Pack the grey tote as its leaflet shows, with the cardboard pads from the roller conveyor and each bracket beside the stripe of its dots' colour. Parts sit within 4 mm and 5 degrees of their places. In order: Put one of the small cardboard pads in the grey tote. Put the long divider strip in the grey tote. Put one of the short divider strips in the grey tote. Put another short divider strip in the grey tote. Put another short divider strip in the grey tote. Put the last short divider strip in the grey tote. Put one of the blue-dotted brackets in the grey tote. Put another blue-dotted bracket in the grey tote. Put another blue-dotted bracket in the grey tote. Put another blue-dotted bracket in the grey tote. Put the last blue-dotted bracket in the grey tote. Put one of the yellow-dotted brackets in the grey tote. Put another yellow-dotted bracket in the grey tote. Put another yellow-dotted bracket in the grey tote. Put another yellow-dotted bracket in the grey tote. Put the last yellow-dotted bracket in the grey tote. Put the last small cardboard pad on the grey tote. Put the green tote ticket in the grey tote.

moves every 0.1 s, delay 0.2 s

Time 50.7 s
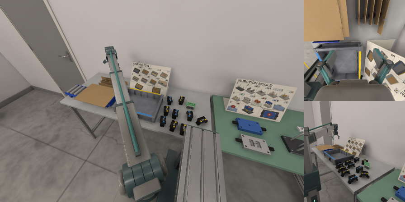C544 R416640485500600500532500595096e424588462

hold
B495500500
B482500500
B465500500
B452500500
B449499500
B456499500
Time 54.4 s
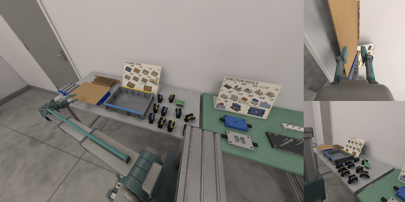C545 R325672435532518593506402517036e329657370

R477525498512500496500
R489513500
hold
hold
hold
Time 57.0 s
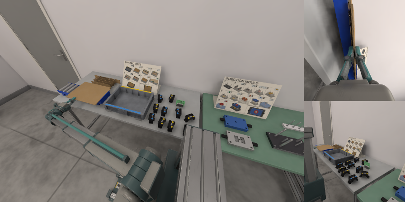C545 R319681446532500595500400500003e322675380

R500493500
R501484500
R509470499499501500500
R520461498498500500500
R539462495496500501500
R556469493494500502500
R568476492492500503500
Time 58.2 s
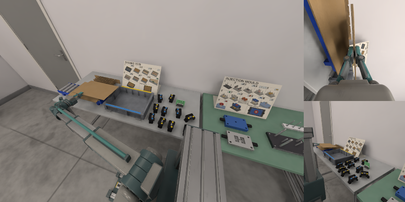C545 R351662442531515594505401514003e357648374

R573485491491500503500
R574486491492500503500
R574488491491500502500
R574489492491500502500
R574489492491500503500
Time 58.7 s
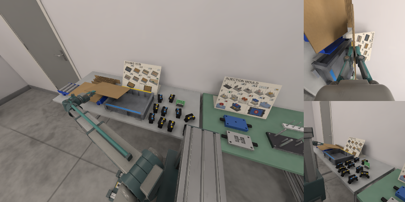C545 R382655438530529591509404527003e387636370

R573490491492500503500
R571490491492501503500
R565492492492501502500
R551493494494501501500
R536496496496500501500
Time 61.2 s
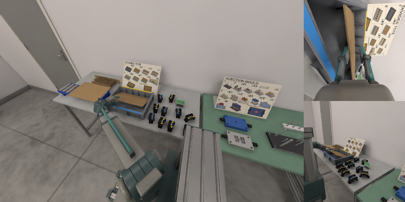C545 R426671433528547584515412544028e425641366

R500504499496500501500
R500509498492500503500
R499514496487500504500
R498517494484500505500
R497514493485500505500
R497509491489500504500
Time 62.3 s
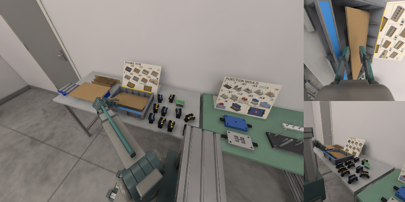C545 R424675427524567571521425563028e425635367

hold
hold
hold
R500493498
R500486497500500500472
R500478498499500501500
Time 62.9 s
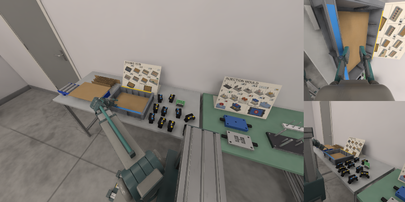C545 R423673425524567571521425563028e425633365

R503476502497500501500
R508482512491500503500
R514494523484500505500
R520505535475500509500
R525512544469501511500
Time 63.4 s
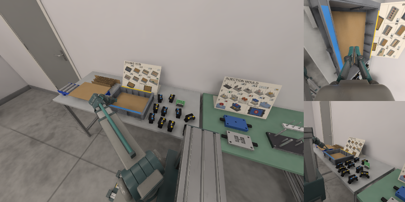C545 R424665426523571566523430568000e427624370

R527514548465500512500
R528514549464500512500
R526513546466500511500
R524511541470500510500
R518508530478500508500
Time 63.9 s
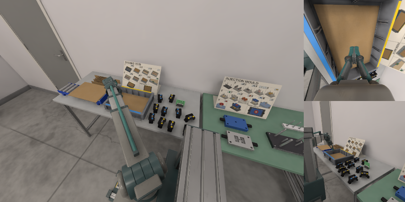C545 R435670445509596527531471591000e441617411

R512506520485500505500
R506508510492500503500
R503513504
R501524500499500500500
R501533499
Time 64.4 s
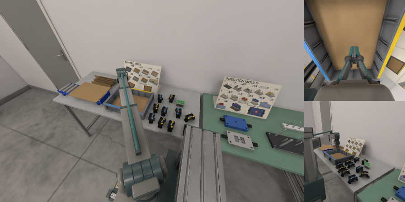C545 R441674455500600500532500595000e449619431

R501540499
R501541499
R501534499
R501525499
R501516499
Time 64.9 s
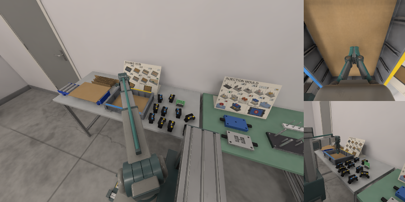C545 R442688455500600500532500595000e449632431

R500511500
hold
R499503501
R498501502
hold
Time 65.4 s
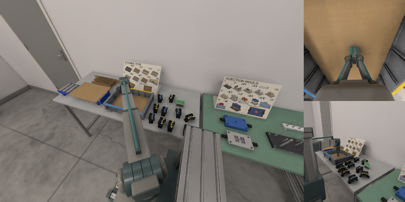C545 R442694455500600500532500595000e449636431

R498501502
hold
hold
R499495500
R499487500
R500471500
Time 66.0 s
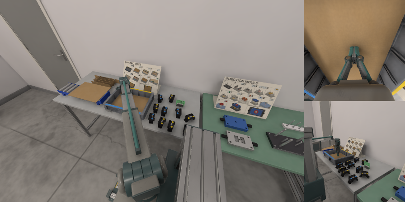C545 R441694455500600500532500595000e448636431

R499457500500500500519
R496450500
R491453500
R484466500500498500500
R479480501500497500500
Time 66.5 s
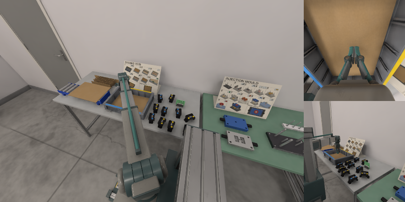C545 R441680455500600500532500595010e447622431

R473491501500496500500
R469496501500495500500
R460498500500494500500
R456498501500493500500
R460498501500494500500
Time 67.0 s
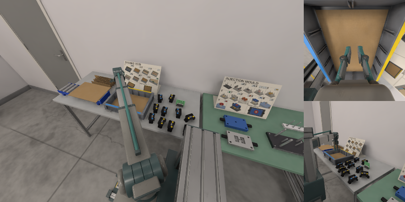C545 R430672456500600500527500596019e437617432

R471498501500495500500
R484499500
hold
hold
hold
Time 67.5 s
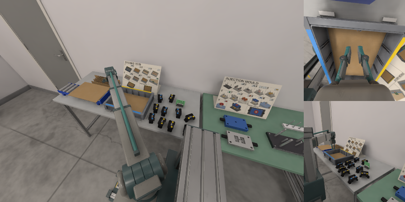C545 R417671456500600500520500598019e427616433

B501500499
B506500493
B517500482
B530501469
B542501456
B552502446
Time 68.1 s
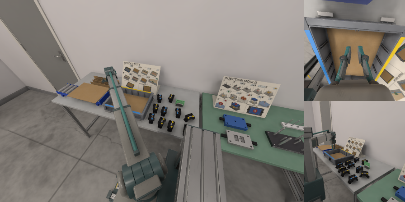C545 R416671453500600500520500598019e425616430

B559505437
B564509432
B567512429
B567515429
B563517431
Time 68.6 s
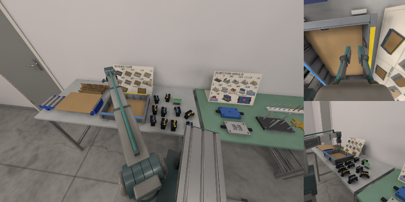C544 R420669461500600500525500597019e430614440

B557519436
B548519444
B538518454
B528514466
B517508480
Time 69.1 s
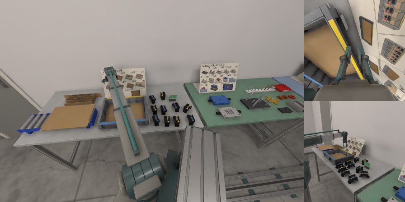C544 R418670455500600500522500597019e428615433

hold
hold
hold
hold
hold
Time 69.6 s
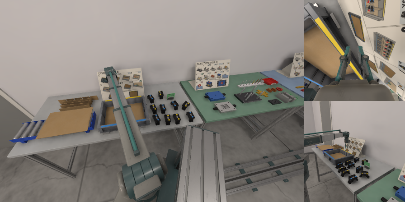C545 R410671452500600500521500598019e420616429

hold
R493500499500499500500
R482501498500497500500
R464501496500494500500
R447502493500492500500
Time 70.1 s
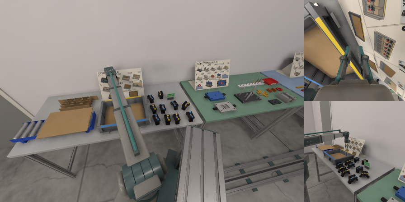C545 R413670453500600500520500598019e422615430

R432502492500490500500
R422503491500488500500
R417503491500487500500
R415503493500487500500
R415503498500487501500
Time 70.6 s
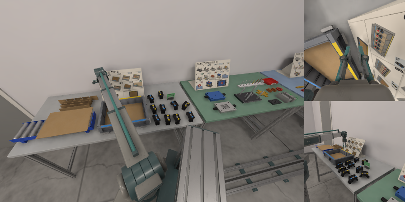C545 R388671451500600500506500600019e398615429

R417502504500488501500
R422502510500488501500
R430502513500489500500
R447502513500492500500
R464501511500494501500
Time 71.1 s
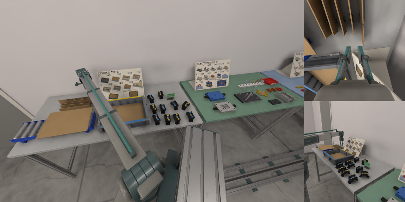C545 R354672452500600500488500599019e366616433

R482500506
hold
R498500500
R500500500500500500500
hold
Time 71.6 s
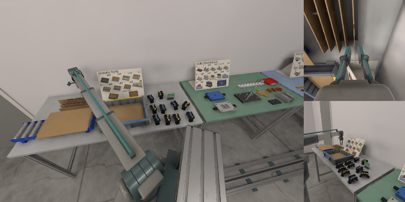C545 R341672455500600500481500598019e357616436

hold
R500504500
R500508501
R500516501
R500523501
R501528500
R501529500
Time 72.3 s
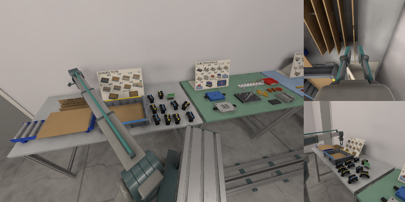C545 R341675455500600500481500598019e357618436

R501523500
R500517500
R500509500
hold
hold
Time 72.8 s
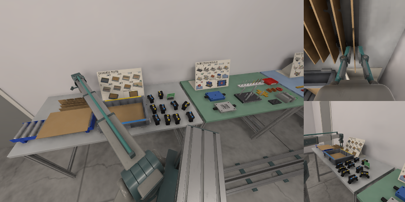C545 R341686455500600500481500598019e358628436

R500500500500500500481
hold
hold
hold
hold
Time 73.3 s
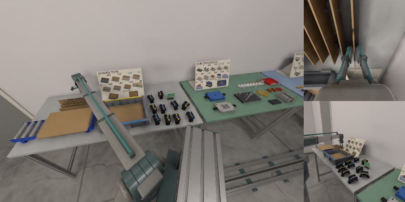C545 R341686455500600500481500598003e358629436

hold
hold
hold
R500493500
R500483500
R500466500
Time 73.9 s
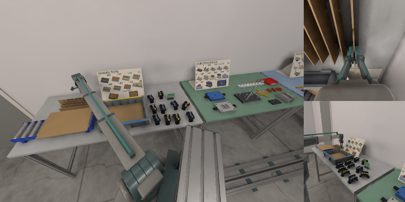C545 R341686455500600500481500598002e358628436

R501453500
R505448498
R512451496
R529465490
R547478484499500499500
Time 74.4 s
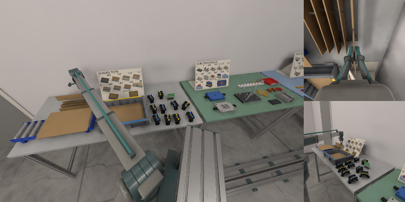C545 R342670455500600500481500598002e359613435

R564488478
R573491475500500498500
R577492474
R577492473501500498500
R577492474500500498500
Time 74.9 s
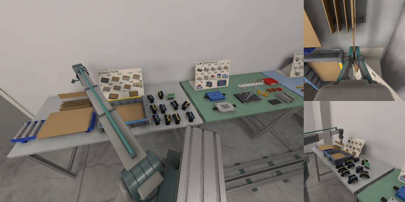C545 R365661447501600500481500598002e382607426

R578491474
R578491473500500498500
R578492473
R577494473500500498500
R577496473500500498500
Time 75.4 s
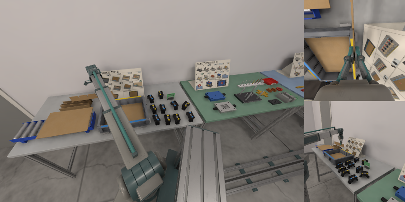C545 R398658436503600501481500598002e412604413

R578498473500500498500
R578501473500500498500
R578504474500500498500
R577507474500500498500
R572508475500500498500
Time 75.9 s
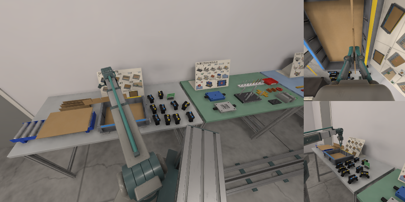C545 R431657424505600501481500598002e441604399

R565509477500500498500
R549508483
R533507489
R517504495
hold
